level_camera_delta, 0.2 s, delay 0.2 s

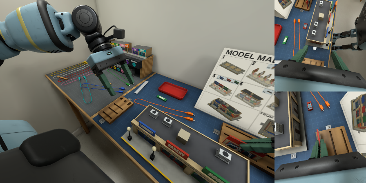R 353 350 156, -43 82 37, 64 -1 77, 4. L -51 210 292, 45 82 -37, -63 0 -77, 80. Base. Camera 388, 0 63 78, 100 0 0

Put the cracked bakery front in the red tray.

R500500500500500500496 L496499504500500500500
